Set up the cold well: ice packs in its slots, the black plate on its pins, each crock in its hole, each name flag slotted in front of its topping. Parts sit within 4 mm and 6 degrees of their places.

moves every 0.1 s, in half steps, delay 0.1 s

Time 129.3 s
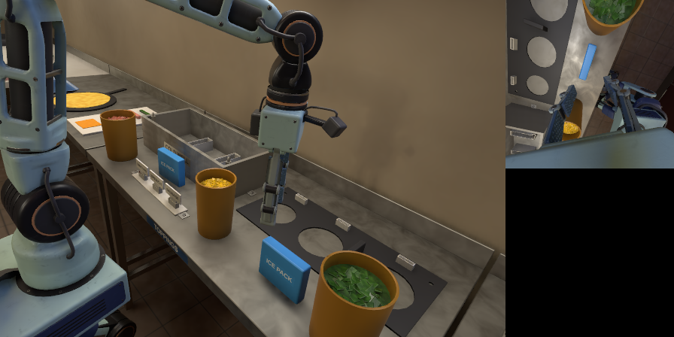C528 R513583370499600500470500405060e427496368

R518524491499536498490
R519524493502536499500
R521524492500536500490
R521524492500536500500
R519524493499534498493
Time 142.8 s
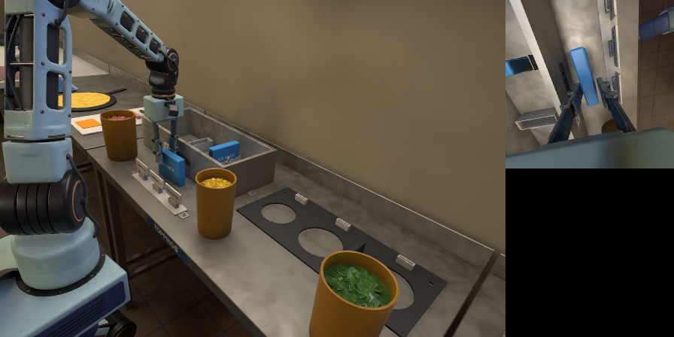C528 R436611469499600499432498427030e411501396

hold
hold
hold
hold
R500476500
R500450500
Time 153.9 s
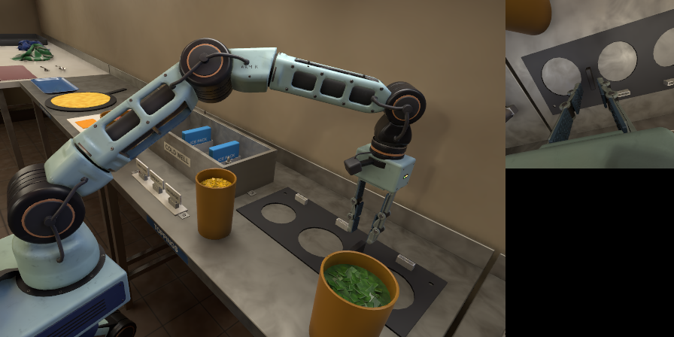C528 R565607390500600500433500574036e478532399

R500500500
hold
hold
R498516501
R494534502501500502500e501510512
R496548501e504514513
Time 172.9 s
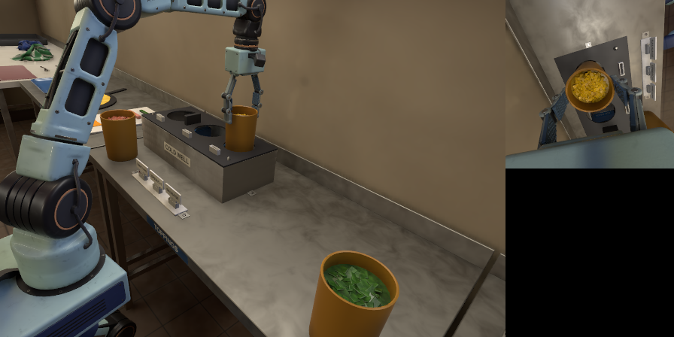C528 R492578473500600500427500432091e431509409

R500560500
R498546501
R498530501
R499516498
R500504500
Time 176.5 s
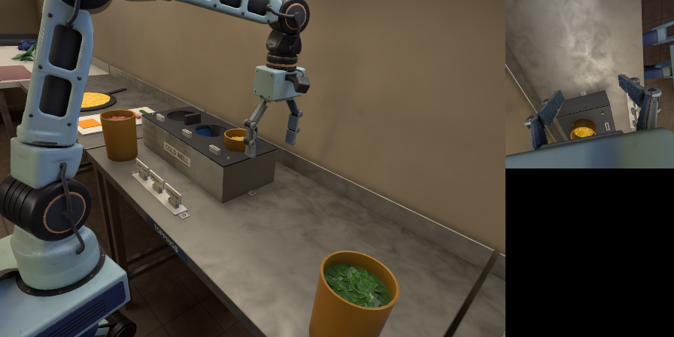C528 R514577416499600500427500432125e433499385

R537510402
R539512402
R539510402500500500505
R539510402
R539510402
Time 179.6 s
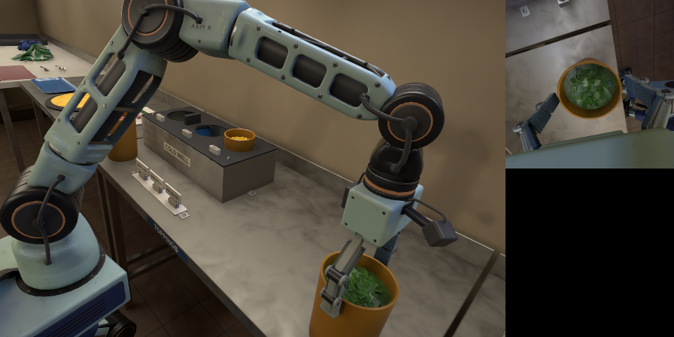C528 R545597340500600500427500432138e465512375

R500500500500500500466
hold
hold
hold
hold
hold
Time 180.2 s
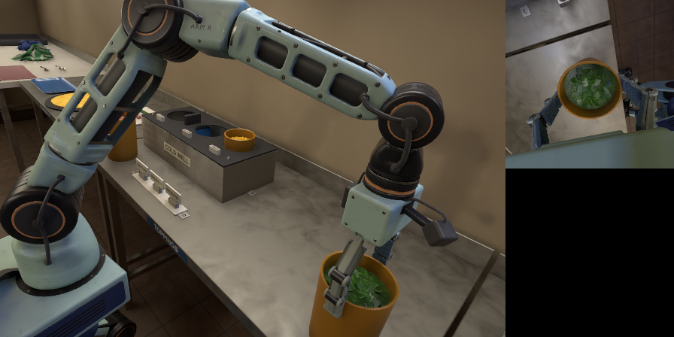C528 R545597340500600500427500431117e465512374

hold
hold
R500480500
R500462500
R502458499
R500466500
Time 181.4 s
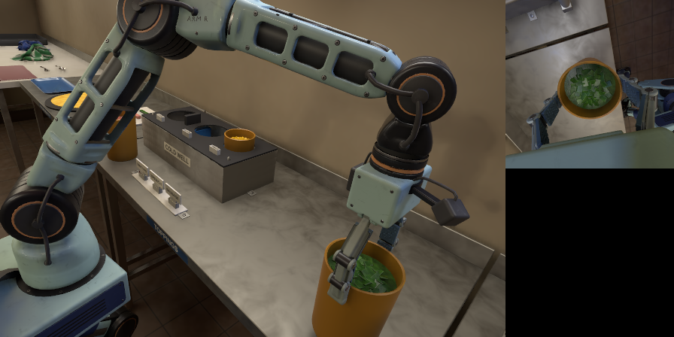C528 R545590340500600500427500432116e464511374

B501507500
B502513500
B503518500
B503522500
B504526500
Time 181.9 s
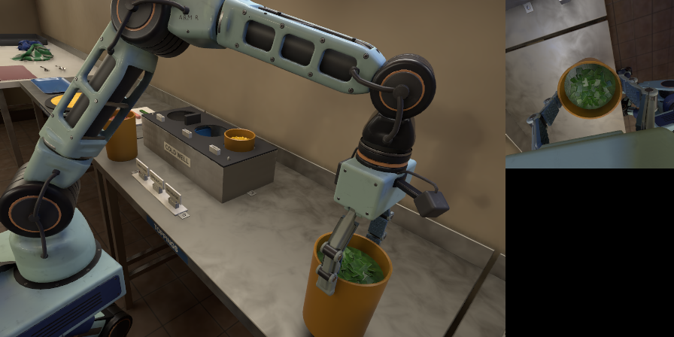C528 R541590344500600500427500431116e461511377

B504529500
B505533500
B505534500
B505536500
B505536500
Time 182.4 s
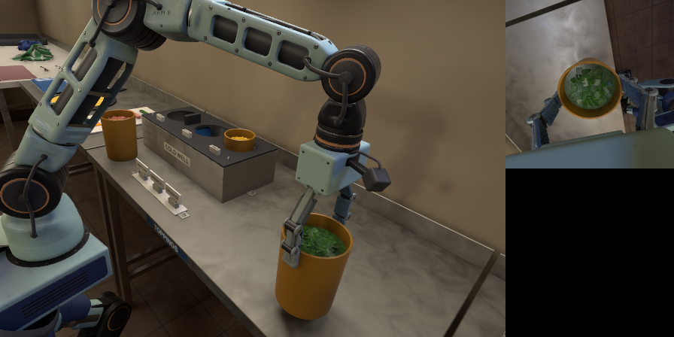C528 R529590357500600500427500431116e449511389

R498496501 B505536500
B505535500
B505533500
B504531500
B504528500
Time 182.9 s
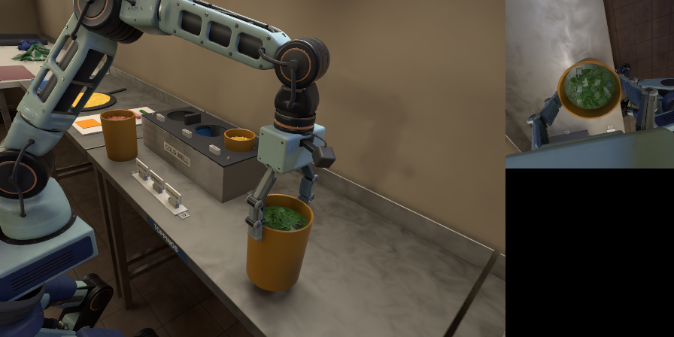C528 R514590372500600500427500431116e433511406

B504525500
B503520500
B502515500
B501511500
B501506500
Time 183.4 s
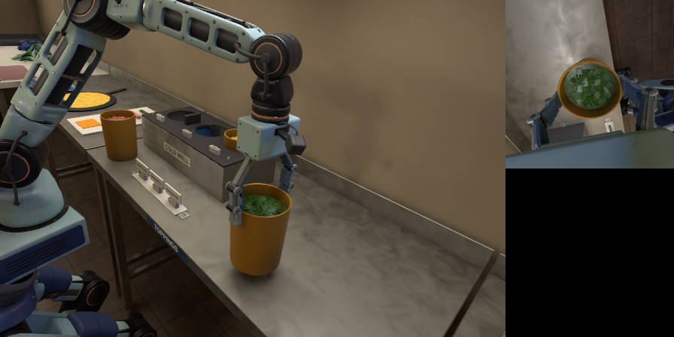C528 R507590379500600500427500431116e426511412

hold
hold
hold
hold
R499472502
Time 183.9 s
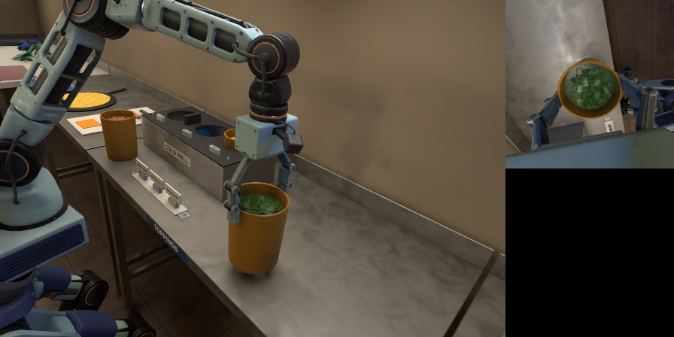C528 R506590380500600500427500431116e425511413

R495446505
R490422517
R485414533
R476416555
R469428567
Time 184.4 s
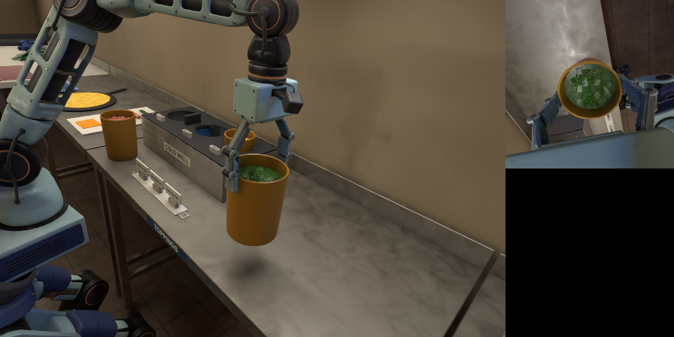C528 R504573385500600500427500432116e421508413

R465440581
R460454586
R457466591
R458472593
R458478595
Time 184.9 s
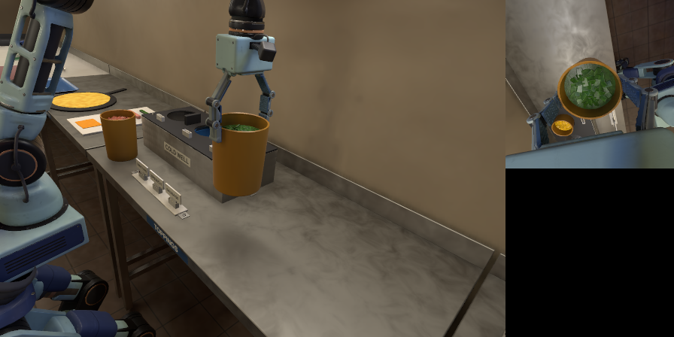C528 R493561408500600499427500432116e407502417

R457482597502500501500
R456482596
R458482593
R456480596
R456480596
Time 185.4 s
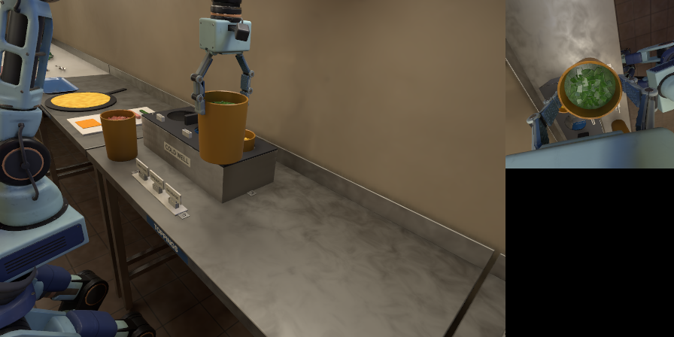C528 R480556437500600499427500432116e394498418

R456482596
R458482595
R458480595
R456480596
R457482597
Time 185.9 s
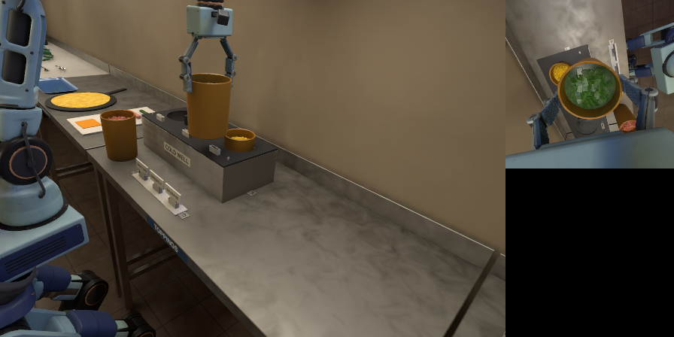C528 R469552461500600500427500432116e392498421

R458482595
R456482596
R456482594
R456480596
R458482595
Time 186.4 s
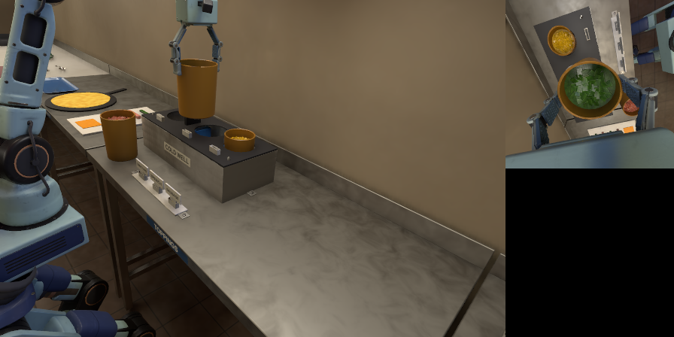C528 R456548490500600499427499432116e392502434

R458484595
R458486595
R456494596
R458504593502502499500
R459520591
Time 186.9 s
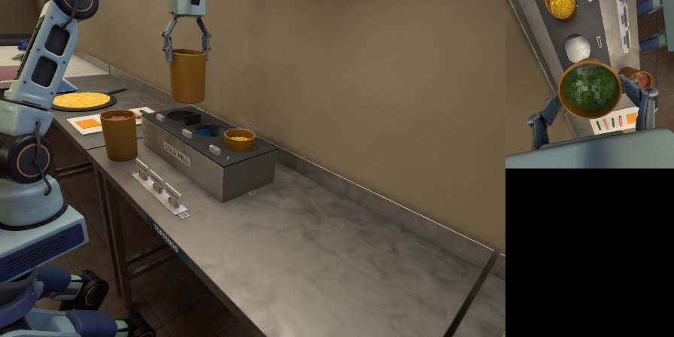C528 R444547516500600499427499432116e396512451

R463536581
R473552560
R485558533e476502511
R493542510e477494500
R498522501
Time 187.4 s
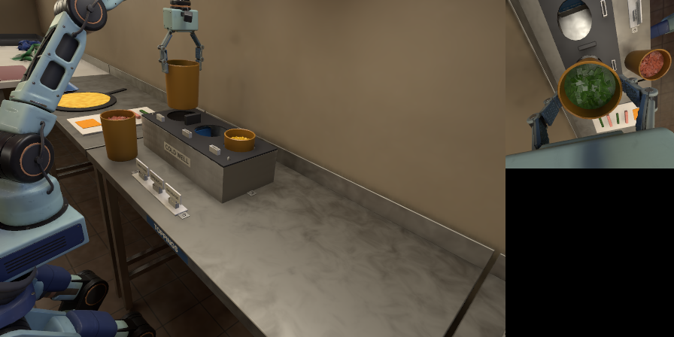C528 R437560530500600500427500432116e394517459

R501506498
hold
R499496498
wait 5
R499494496
hold
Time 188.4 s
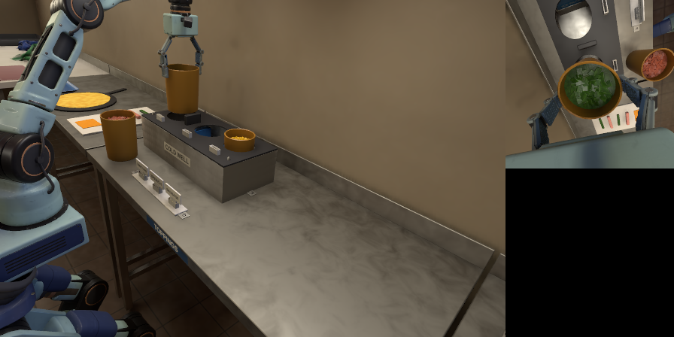C528 R437562530500600500427500432116e392516458

hold
hold
R502512499
R502530501
R502538501
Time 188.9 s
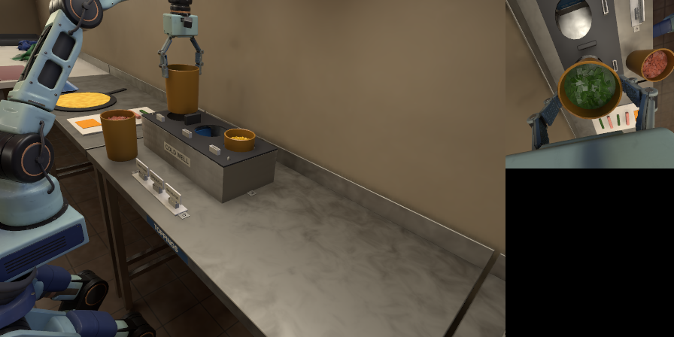C528 R438564530500600500426500432116e391515458

R500542500
R499554498
R499566498
R499574498
R498574499
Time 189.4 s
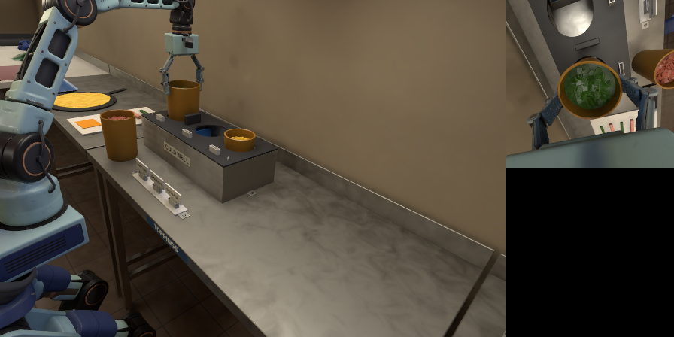C528 R438578530500600500426500432116e389514457

R498562499498498501500
R499546498
R500530500500500500500
R500514500
hold
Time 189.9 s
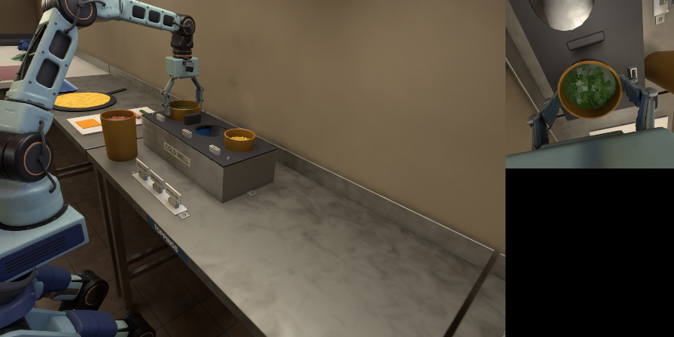C528 R438595530500600500427499432116e388515458

R499498498
hold
hold
R500502500500500500518
hold
hold
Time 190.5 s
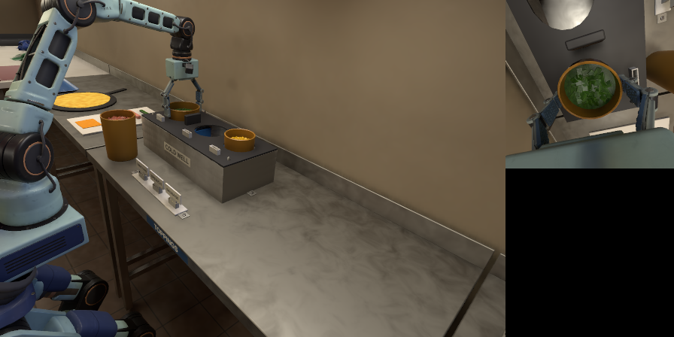C528 R438596530500600500427500432124e388515458

hold
hold
hold
R500488500
R500466500
R497442497
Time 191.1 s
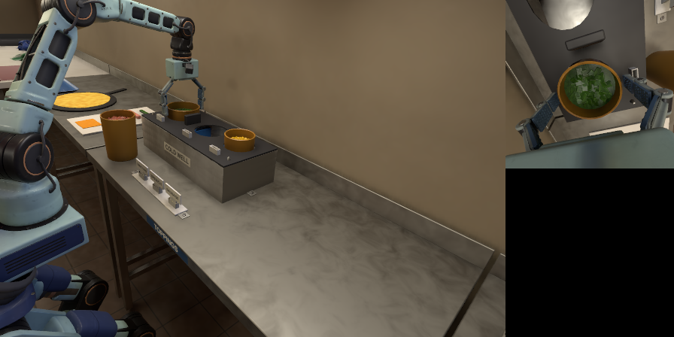C528 R438595530500600500427500432135e388515458

R487424489
R466426476500500500497
R441448461
R423474449
R418494444
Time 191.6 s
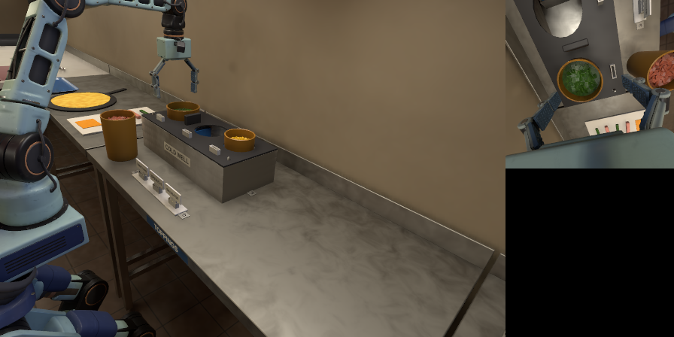C528 R428578523500600500427500432132e381506445

R416510445499498502500
R416518445
R418520446
R418520444500500500497
R423518449
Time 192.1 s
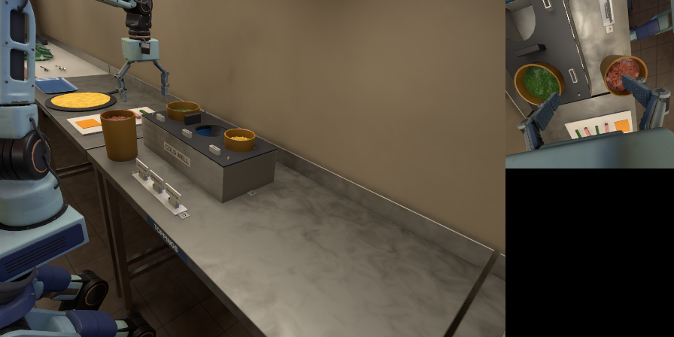C528 R408581509500600500427500431132e376498428

R434516456
R451512468
R472508481499498502500
R487504491
R493502498
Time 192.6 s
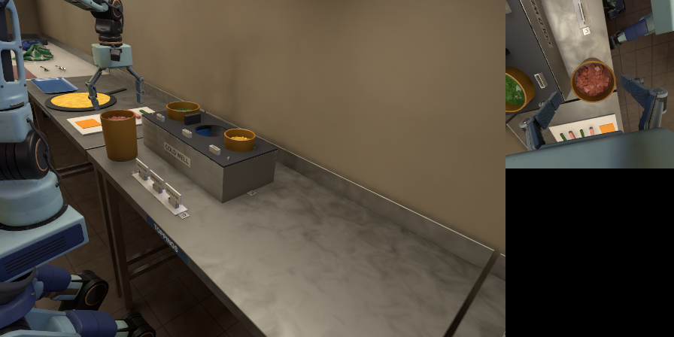C528 R392584499500600501428500431129e376495414

hold
hold
hold
hold
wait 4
R498520501499500498500
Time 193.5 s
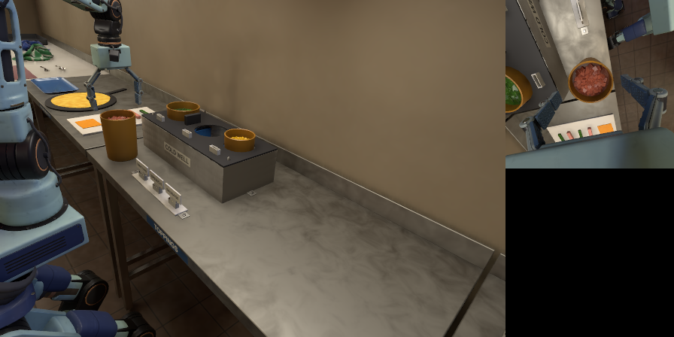C528 R391585498499600500428500431129e376495414

R498540499
R498546501
R500542500
R500532500
R500518500500500500500
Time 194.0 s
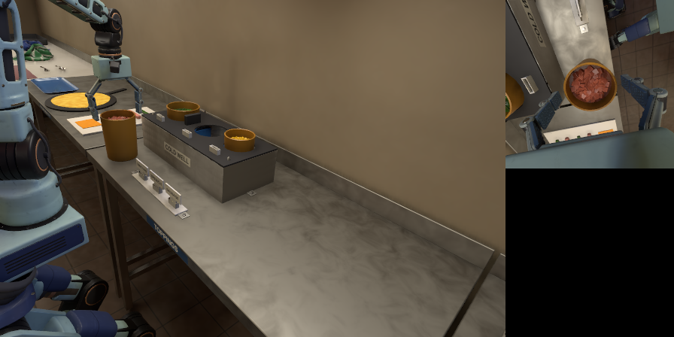C528 R391595498500600500428500431128e375496417

R499508498
hold
R500500500
R501500502500500500466
hold
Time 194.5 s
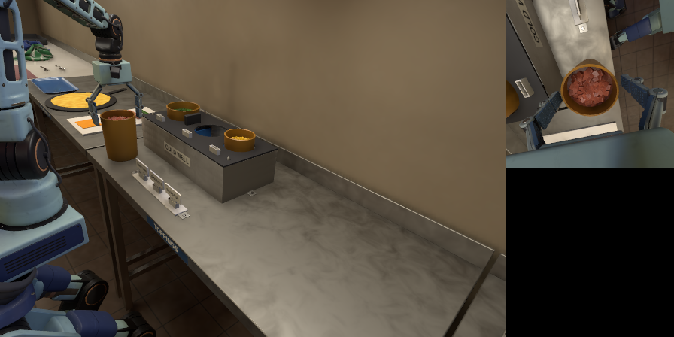C528 R391596498500600500428500431128e375496417

hold
hold
R500500500
hold
hold
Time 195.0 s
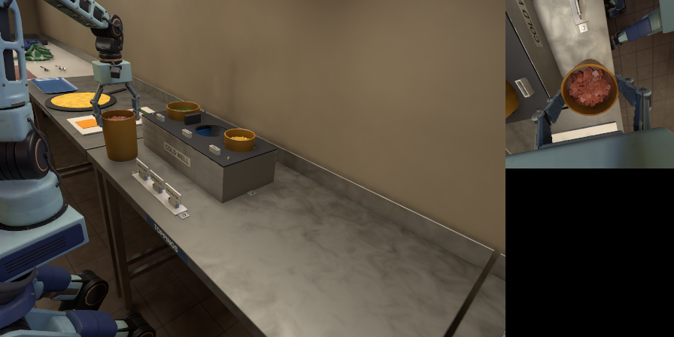C528 R391596498500600500428500431106e375496418

hold
R500476500
R500446500
R500414500
R502392499
R509384502
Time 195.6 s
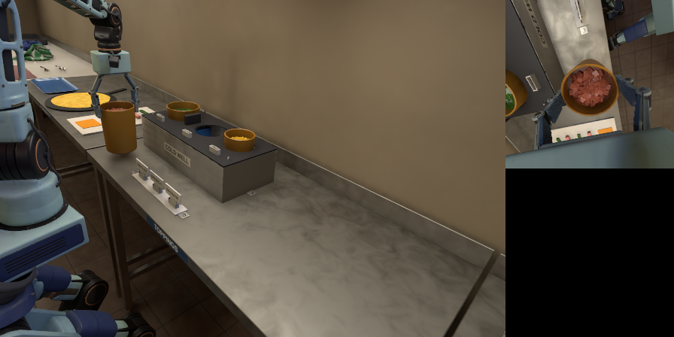C528 R391586498500600499428500431106e375495414

R521390500
R548408501
R577426499
R598450499
R606466501
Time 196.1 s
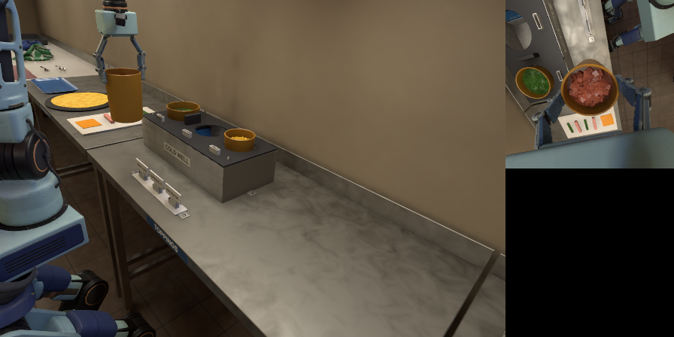C528 R401560498500600499428499431106e377495414

R608476501
R608478501e511512555
R610476498
R608476501
R610478500499502498500
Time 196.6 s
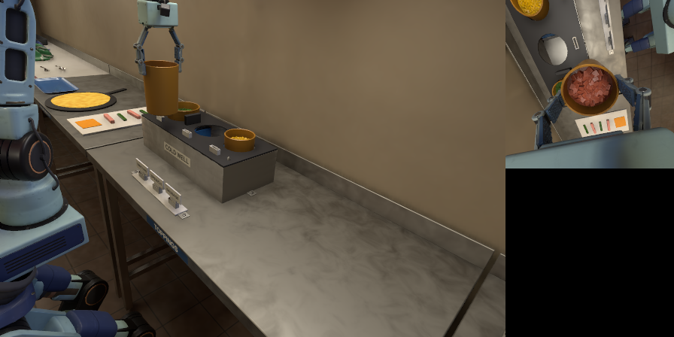C528 R431553499499600500428499430106e381498429

R608480501
R608492501
R602508500
R579536499
R548554499
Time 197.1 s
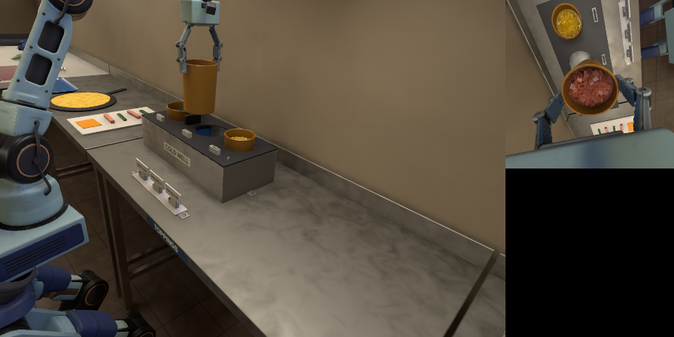C528 R460551499499600499428499431106e397508445

R518544499
R504524501
R498508501
hold
R498498499
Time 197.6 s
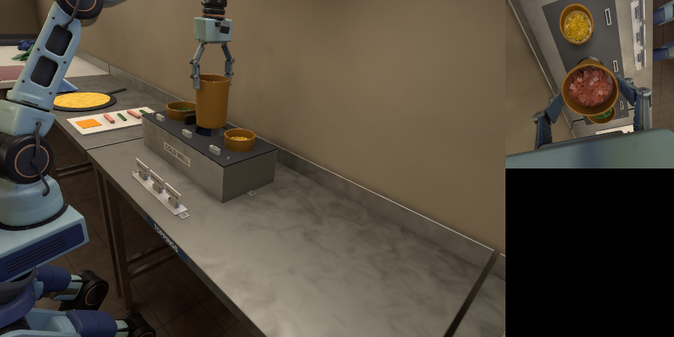C528 R467561499500600500428500431106e399510447

hold
hold
hold
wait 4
R498512499
R498530501502500499500
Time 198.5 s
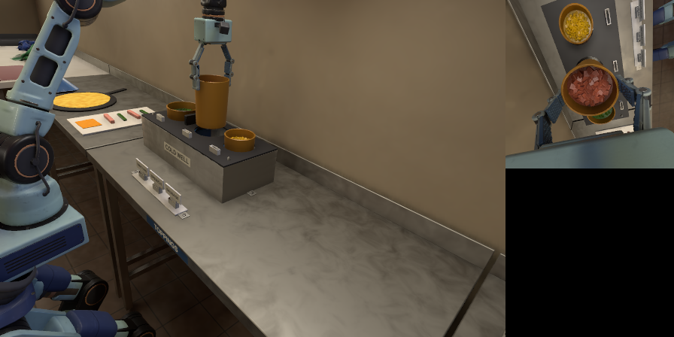C528 R467562499500600500428500431106e399510447

R498538501
R499542498
R499554498
R500568500
R498574501
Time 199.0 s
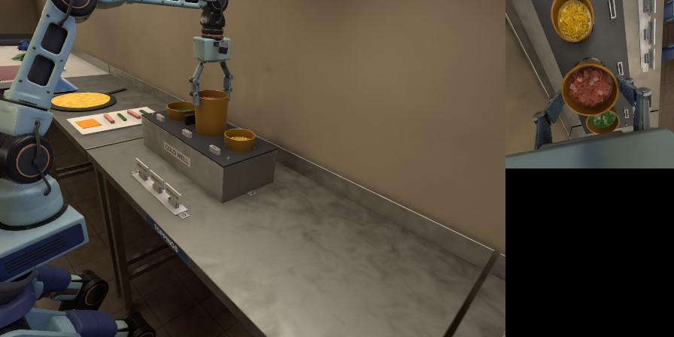C528 R467576499500600501428500431106e396508446

R498572501
R498560499
R499546498
R499528498
R500516500
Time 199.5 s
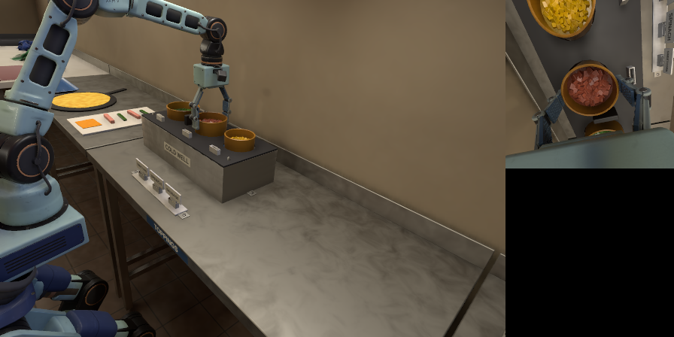C528 R467594499500600501428500431106e396509448

R500504500
hold
hold
R499502498500500500518
hold
hold
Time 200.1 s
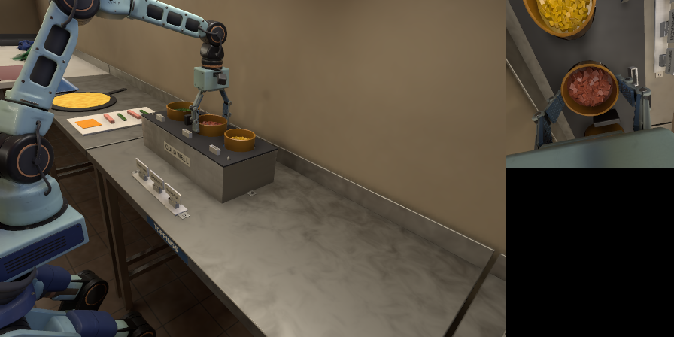C528 R467595499500600500427500431108e396510448

hold
hold
hold
R500488500
R500466500
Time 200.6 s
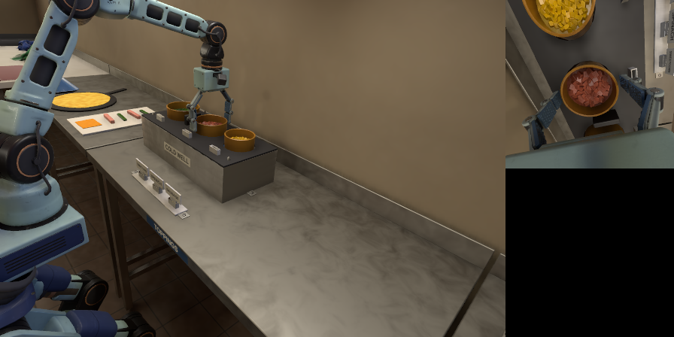C528 R467595499500600500427500431125e396510448

R496442495500500500493
R491424482
R478430460500500500478
R461460434
R449492417500500500473
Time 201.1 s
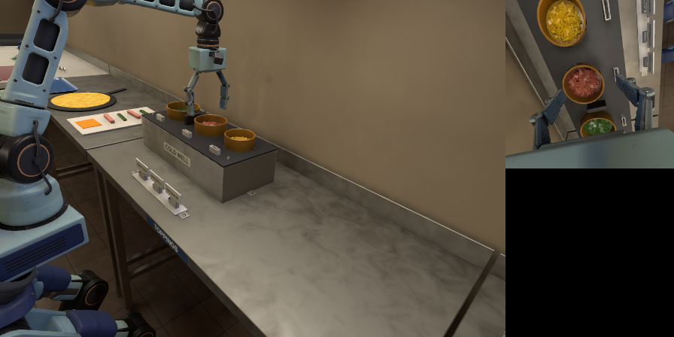C528 R463579493500600501427501431107e394506442

R448512411
R450524412498500501475
R451530414
R451534416498500501473
R451538416
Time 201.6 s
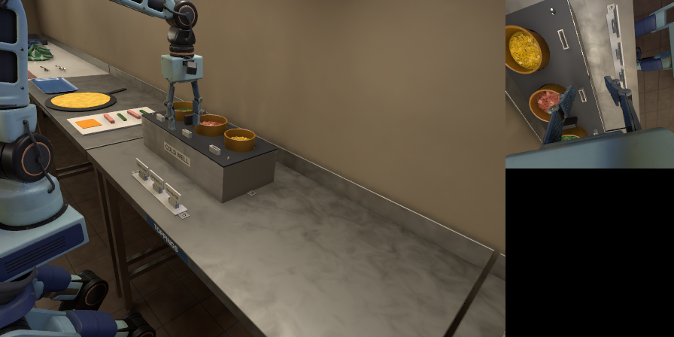C528 R450584469501600501427501431066e383496416

R452542418499500502475
R453546424
R460552432500500500479e490506428
R471556448e494506450
R481548468498500501492e498504480
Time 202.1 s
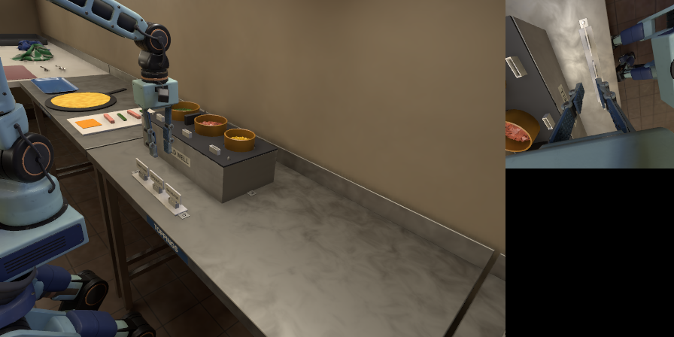C528 R438597448501600501427501431026e378495392

R492530486
R499514496
R499508498
hold
hold
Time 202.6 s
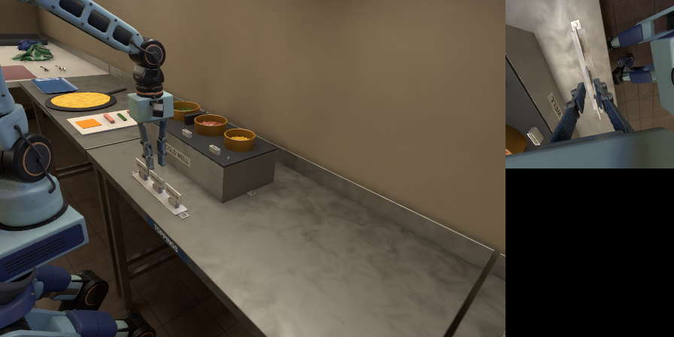C528 R436603445500600500427500431022e378495390

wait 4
R501500502
hold
hold
hold
R501522502
R499544502
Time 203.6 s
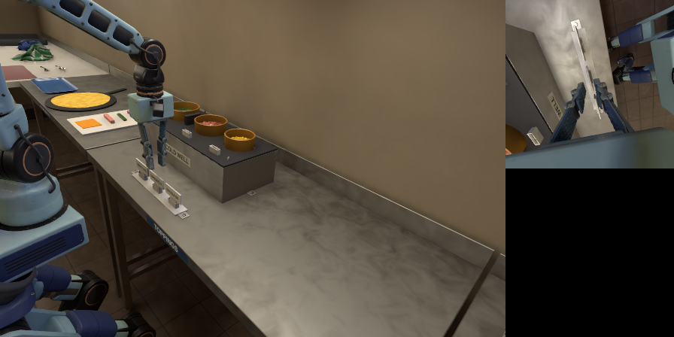C528 R436603445500600500427500431022e378495390

R499550502
R498546501
R500536500
R500522500
R500510500
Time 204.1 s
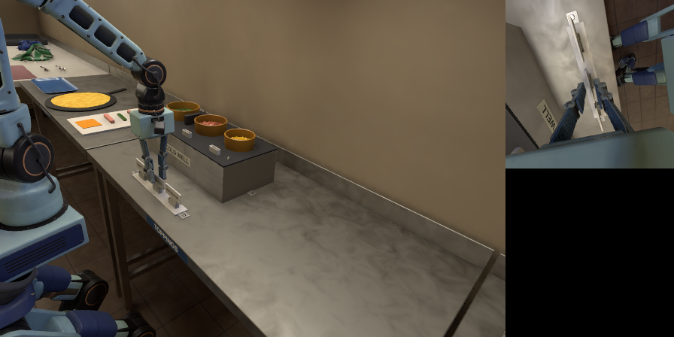C528 R436615446500600500427500431022e380495400

hold
hold
R500498500501502502478
hold
R500500500500500500500
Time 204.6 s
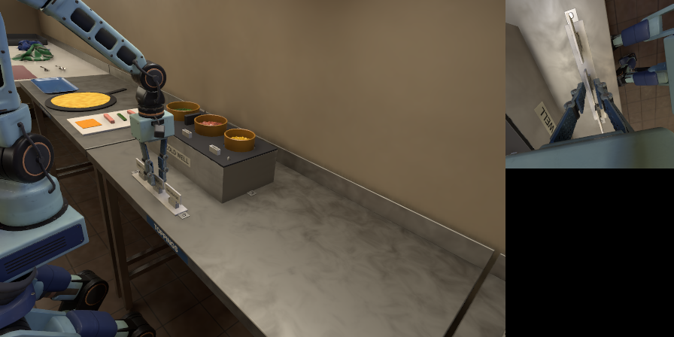C528 R436616446500600500427500432022e380495401

hold
R500500500
hold
hold
hold
R500476500
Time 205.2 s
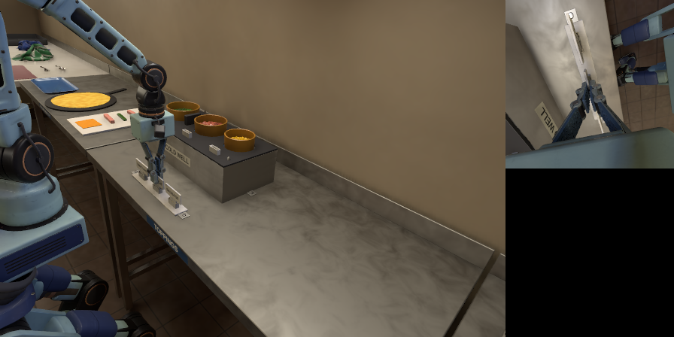C528 R436616446500600500427500432003e380495401

R501448502
R498422515
R494410531499500502500
R488412553
R484426575
